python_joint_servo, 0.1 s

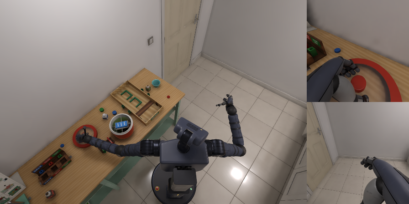R joints 8 47 11 114 33 -67 72, 571 -424 234, 56 37 -74, 65 -75 12, 96, tips 15 -26 115, 21 120 115, 4 120 117, -12 120 113, -28 117 92. L joints 10 43 65 52 16 -45 40, 318 888 55, 59 13 -80, 21 -98 0, 61, tips 15 -9 124, 21 -85 126, 4 -86 125, -13 -86 122, -27 -88 109. Torso joints 800. Base. Camera -266 128 1501, 55 5 -84, 2 -100 -5
right.servo_j([0.136, 0.828, 0.187, 1.997, 0.571, -1.167, 1.258])
right.gripper.move(0.096)
right.move_thumb(0.015, -0.026, 0.115)
right.move_index(0.021, 0.120, 0.115)
right.move_middle(0.004, 0.120, 0.117)
right.move_ring(-0.012, 0.120, 0.113)
right.move_little(-0.028, 0.117, 0.092)
left.servo_j([0.169, 0.747, 1.141, 0.900, 0.278, -0.781, 0.703])
left.gripper.move(0.061)
left.move_thumb(0.015, -0.009, 0.124)
left.move_index(0.021, -0.085, 0.126)
left.move_middle(0.004, -0.086, 0.125)
left.move_ring(-0.013, -0.086, 0.122)
left.move_little(-0.027, -0.088, 0.109)
torso.move(0.800)
base.move(0.000, 0.000, 0.000)

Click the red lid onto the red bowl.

right.move_index(0.021, 0.119, 0.116)
right.move_ring(-0.013, 0.120, 0.113)
left.gripper.move(0.046)
left.move_thumb(0.017, -0.023, 0.124)
left.move_index(0.021, -0.071, 0.126)
left.move_middle(0.004, -0.074, 0.125)
